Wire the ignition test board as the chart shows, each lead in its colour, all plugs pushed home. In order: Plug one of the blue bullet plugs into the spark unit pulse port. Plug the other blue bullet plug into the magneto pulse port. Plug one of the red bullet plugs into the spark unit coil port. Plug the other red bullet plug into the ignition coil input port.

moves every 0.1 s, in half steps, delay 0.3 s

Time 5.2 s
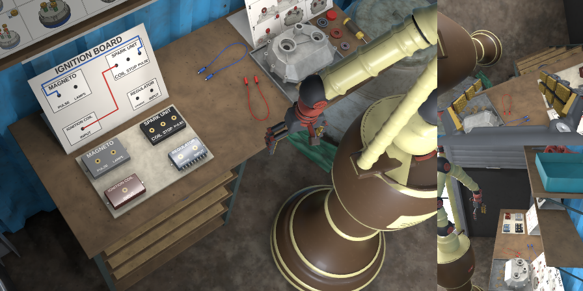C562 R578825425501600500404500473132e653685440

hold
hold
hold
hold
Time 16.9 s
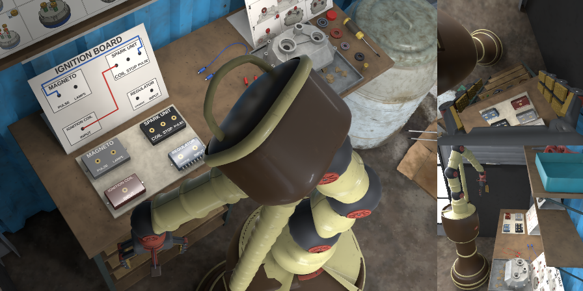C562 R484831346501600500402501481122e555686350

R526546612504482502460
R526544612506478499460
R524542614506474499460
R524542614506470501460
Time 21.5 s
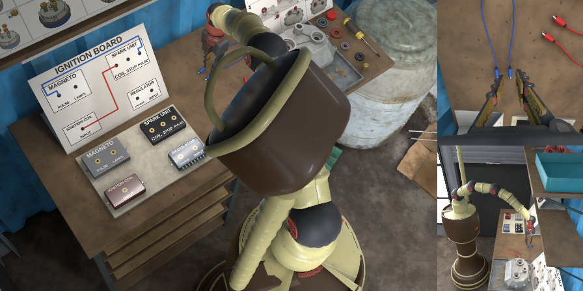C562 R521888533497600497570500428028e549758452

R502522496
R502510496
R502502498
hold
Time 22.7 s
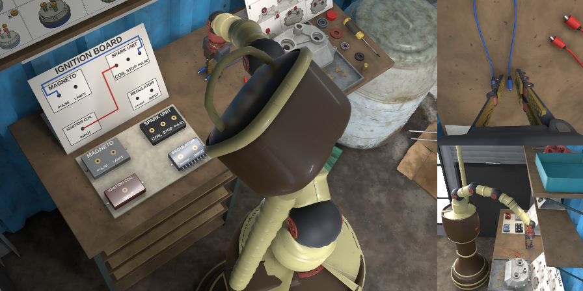C562 R522897534498600498570500428020e549766454

hold
hold
R502480498
R500458496
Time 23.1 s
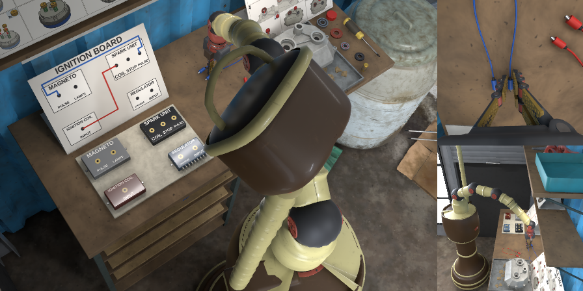C562 R522897534498600498570500428011e549765453

R493420487504494498500
R485396469507488491500
R471396451518482482500
R459418436527476473500
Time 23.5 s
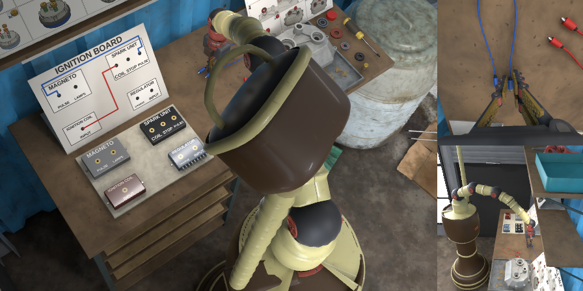C562 R521890533498600499571501430011e549758451

R455450430533474468500
R457472434537476470500
R461492438537480472500
R464498441538484476500
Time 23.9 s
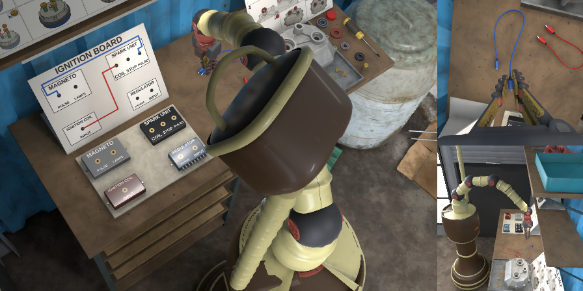C562 R513872522513597518581500442011e540737436

R466500443538482478500
R468502441540478478500
R468502441542474480500
R466502441543470484500
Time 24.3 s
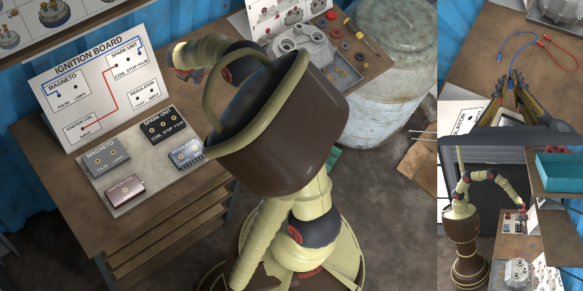C562 R505872509525585546589499454011e530733421

R466504439545468485500
R465508437549468487500
R465510435553470488500
R463510435551470491500
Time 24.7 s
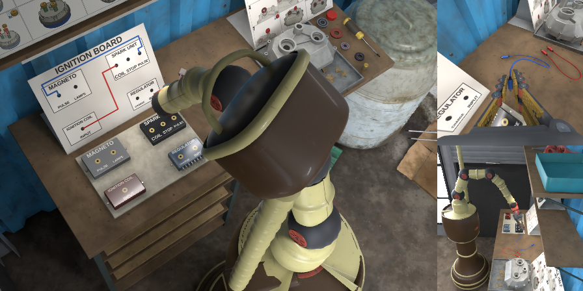C562 R498873497522564574596498473011e524740407

R468512443544474495500
R473512453536478498500
R485512467524484500500
R492512481512490499500
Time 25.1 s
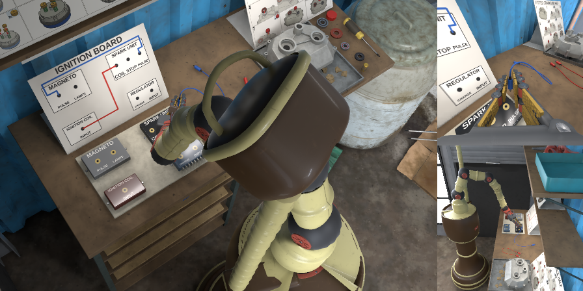C562 R491876484508533594600498492011e517755397

R499508490504496500500
hold
R502498498
hold
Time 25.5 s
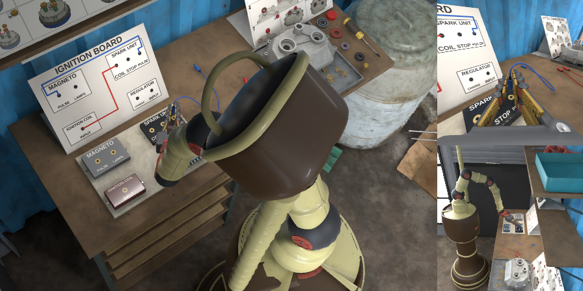C562 R488878479501522597600497500011e514763395

hold
hold
hold
R506502499
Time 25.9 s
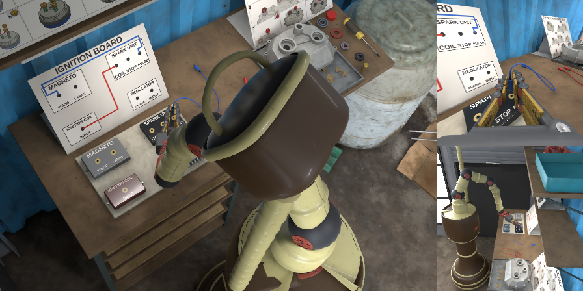C562 R488879479501522597600498500011e514763395

R508510501
R506516501
R504516500
R502512498
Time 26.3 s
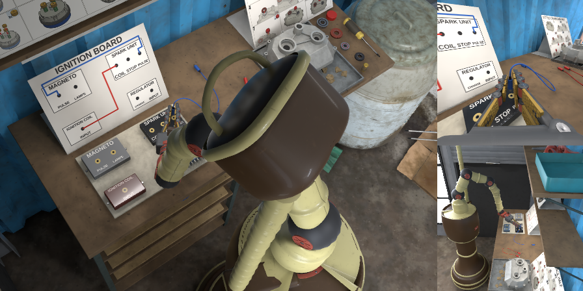C562 R488880479501522597600498500011e514764395

R504508498
R504506498
R504504498
R503504494
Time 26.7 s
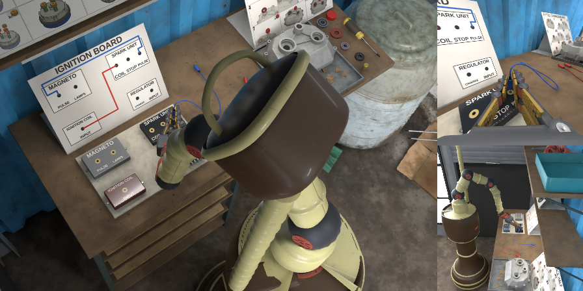C562 R488883480501522598600498500011e513767396

R503504490
R503504488
R503504486
R503506488
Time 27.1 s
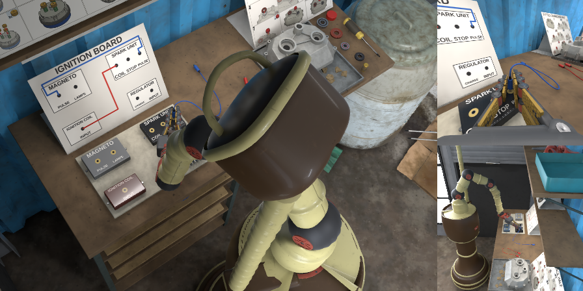C562 R488884479501521598600498500011e513768396

hold
R503506494
hold
hold
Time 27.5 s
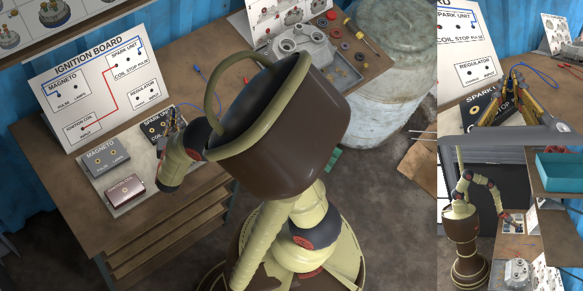C562 R488884478501521598600498499011e512769395

R503504494
R503506494
R503508494
R503510494
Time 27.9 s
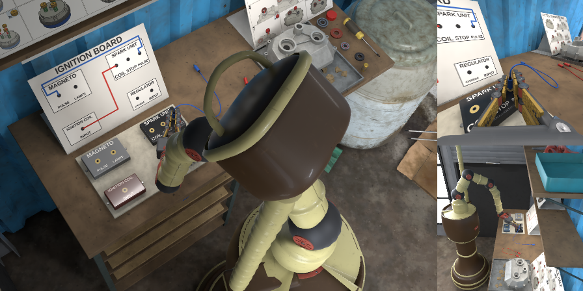C562 R488884478501521598600498499011e512769395

R504512496
R504514496
hold
hold
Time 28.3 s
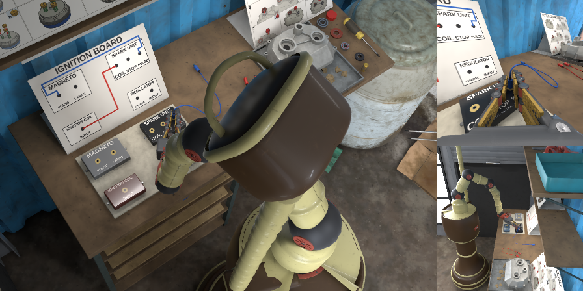C562 R488885477501521598600498499012e512770395

hold
R504500498
R502494500
hold
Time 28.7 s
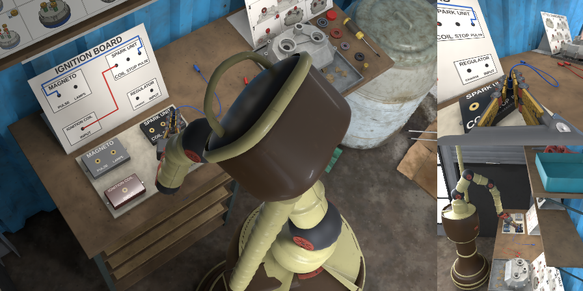C562 R488886477501521598600498499011e512770395

hold
R502494498500500502516
hold
hold
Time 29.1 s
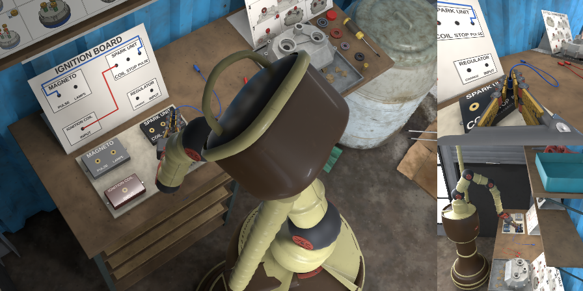C562 R488886477501523597600497500011e512769395

hold
hold
hold
hold
R504498500
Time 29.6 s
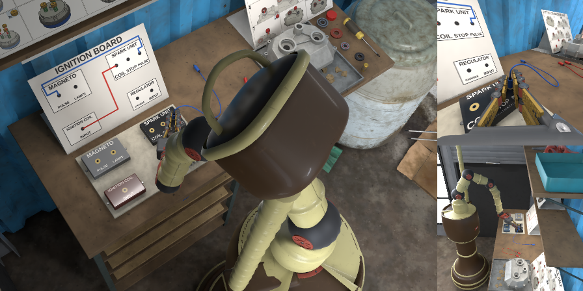C562 R488885477501523597600498500016e512768395

hold
hold
hold
R502496482
R502490466
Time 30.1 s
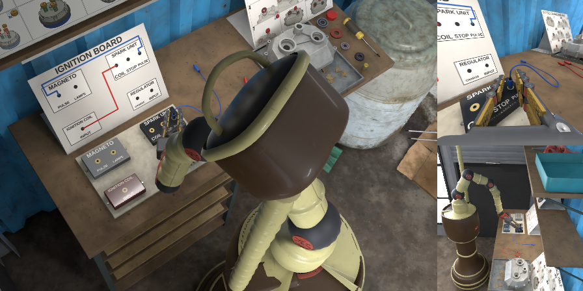C562 R488885477501523597600498500028e512769395

R502462458490502499500
R502430464476506500500
R502416484464516502500
R508426503456526503500
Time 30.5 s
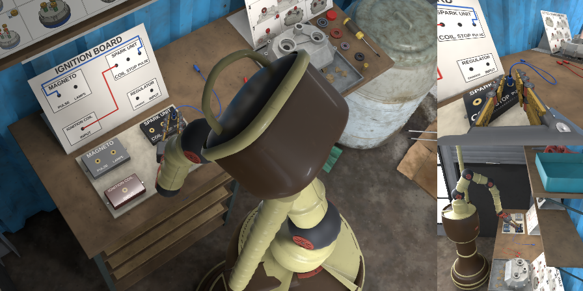C562 R488883472501525597600497499028e512764391

R510438521454534507500
R513448529455540509500
R519456532457544512500
R522462534459548516500
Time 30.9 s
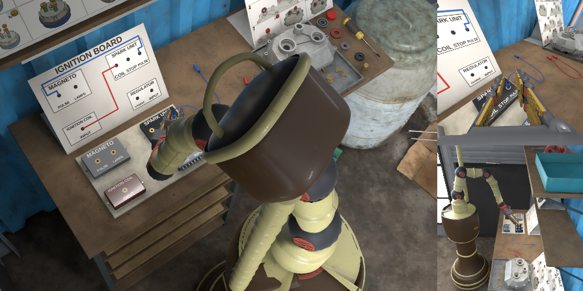C562 R490868471515551585599498484028e519738389

R530470537462550518500
R532476541464550520500
R537482546464552526500
R540486552467554530500
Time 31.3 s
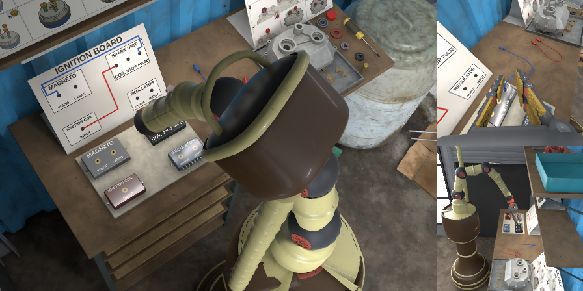C562 R494861478532575558588499453028e523726398

R544490556471558533500
R544492560475562535500
R545496562480566536500
R543500566484570536500
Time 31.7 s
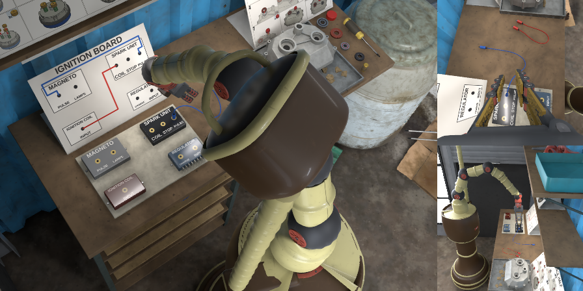C562 R501859489531592525564500423028e530723412

R539508568490572535500
R532514575495574533500
R524524578501576528500
R516530579504578522500
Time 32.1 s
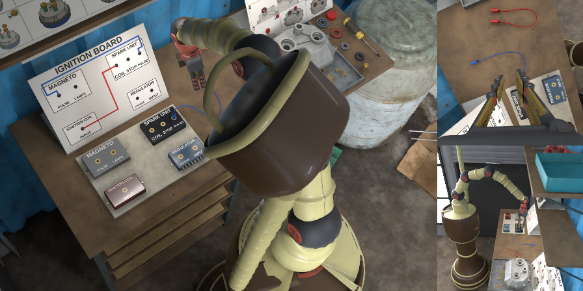C562 R509860503513599502518500402028e541727427

R504538582505576514500
R495542585505576506500
R485550586502572502500
R481552586502568500500
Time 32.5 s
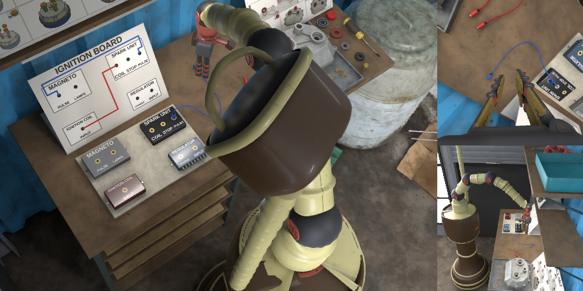C562 R512867520497600500463499407028e547738438

R480550576504554500500
R482542560504538502500
R488526539504520502500
R494514523504510500500
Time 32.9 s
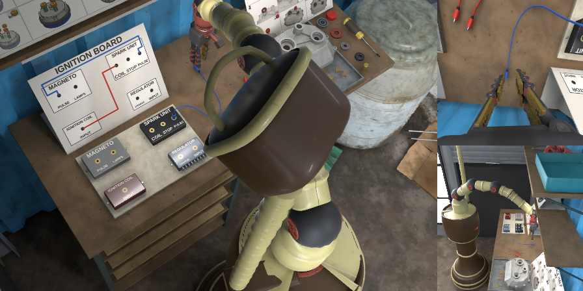C562 R508878538498600501425499434028e544759449

R499504508
hold
hold
hold
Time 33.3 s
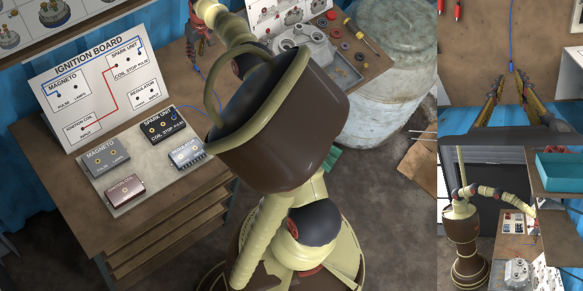C562 R505883544499600503418500443028e542769452

R509508487500500502500
R515522474
R521536466
R519544466500498500500
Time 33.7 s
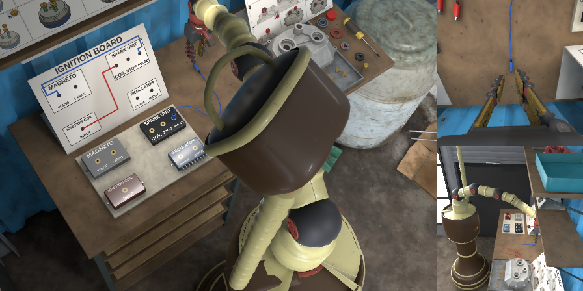C562 R506884544498600503418500442028e542768452

R514548476
R507542489
R502528496
R502512498500500502500
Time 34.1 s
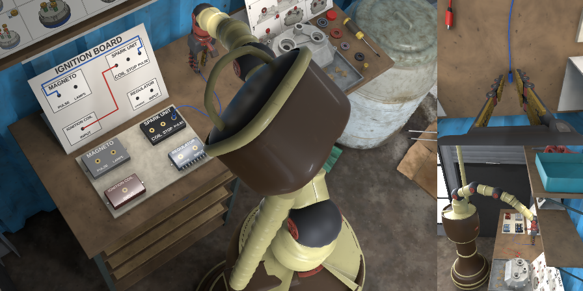C562 R509893538498600503419500442028e543768451

R502502498
hold
hold
R504502496500500500480
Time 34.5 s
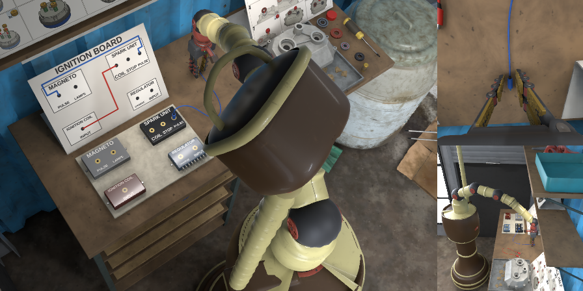C562 R509897538497600503419499442028e543771452

hold
hold
hold
hold
R504502498
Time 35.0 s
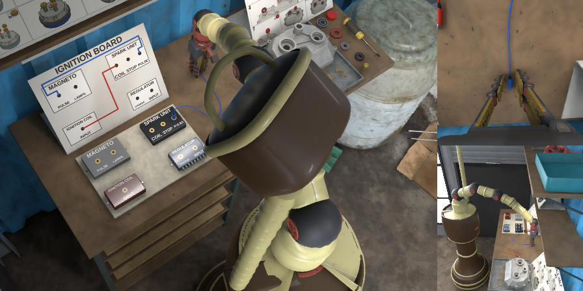C562 R509897538497600502419499442027e543772452

hold
hold
hold
hold
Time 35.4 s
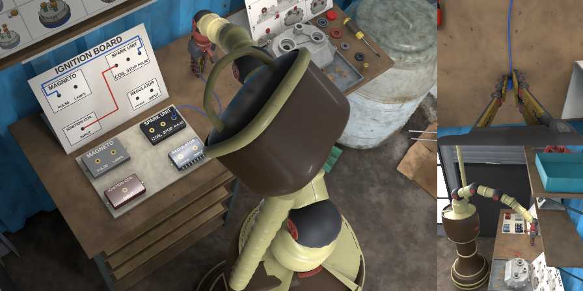C562 R509897537497600502419499442012e543772452

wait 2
R504482498
R501460492
R483428470502492500500
R464410441500482500500
R446414421500468500500
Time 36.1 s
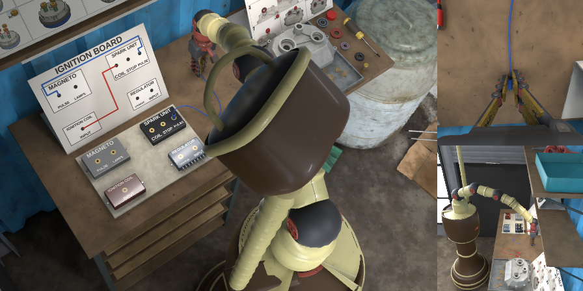C562 R509894537497600503419499442011e544768451

R436432408498458498500
R432454403498452498500
R428466403498448498500
R425476401495446494500
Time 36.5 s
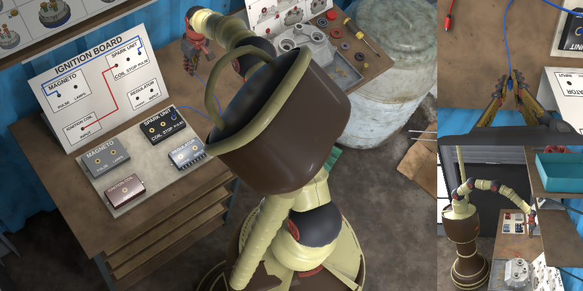C562 R499878522497600503432500426011e539749441

R423482401493444489500
R423488401492442483500
R423494401492442477500
R424496403495444470500
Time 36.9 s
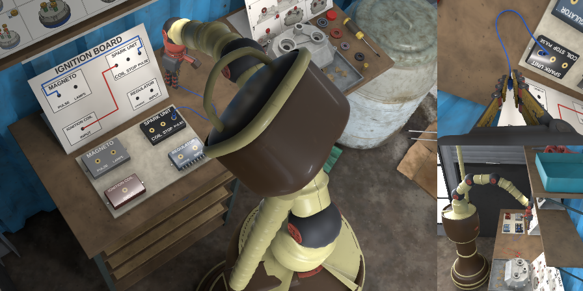C562 R483873502500600501466501406011e529740430

R424498405498446464500
R426496407504448461500
R428498409508448461500
R432498410512448461500
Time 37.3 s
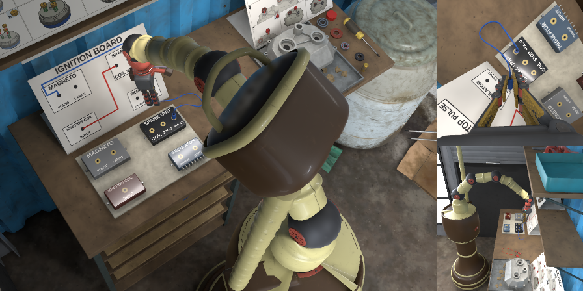C562 R466873482521598501507500400011e513743420

R435500412516450458500
R437502414520452460500
R439502418524452459500
R443502419528454463500
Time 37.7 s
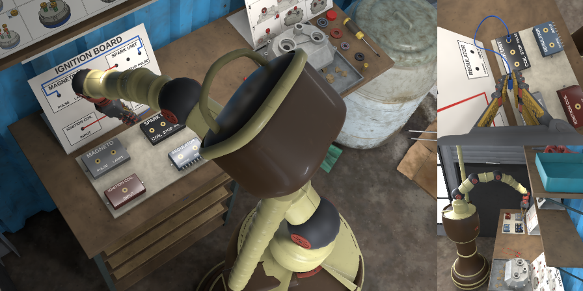C562 R451873463545587521543500410011e494752404

R445504419531456465500
R448506423533458468500
R450508427537458470500
R453510432539460472500
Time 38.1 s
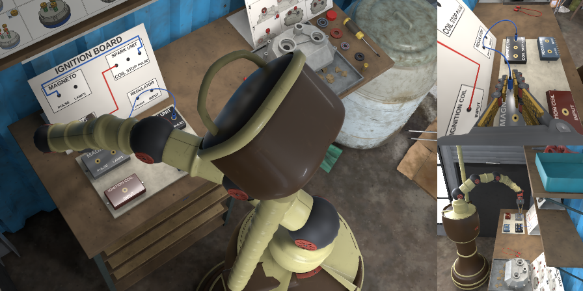C562 R438874446554565553571499429011e481764384

R458512442540462476500
R468514467534470482500
R483514492527478487500
R499510514516488494500
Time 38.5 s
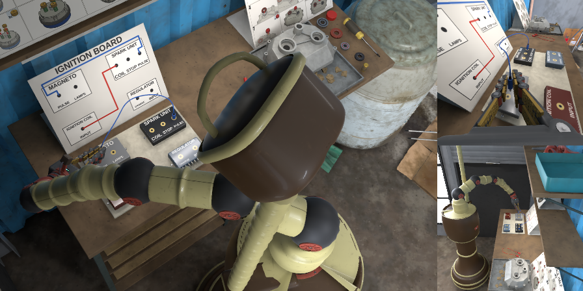C562 R427877432545536582588498452011e474780365

R510506523
R512500517500498500500
R506498503
hold
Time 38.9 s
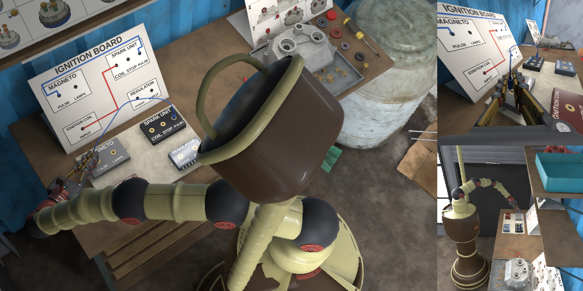C562 R425879433538522590592499461011e473789363

hold
hold
hold
hold
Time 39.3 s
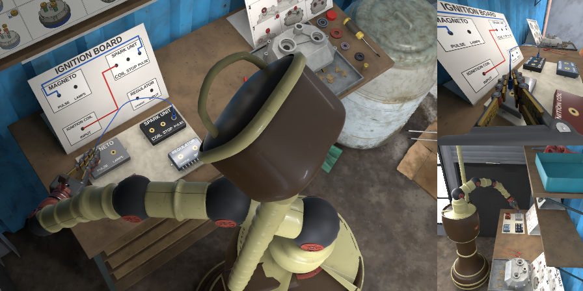C562 R425880433537523590592498462011e473788363

hold
hold
R506494499
hold
hold
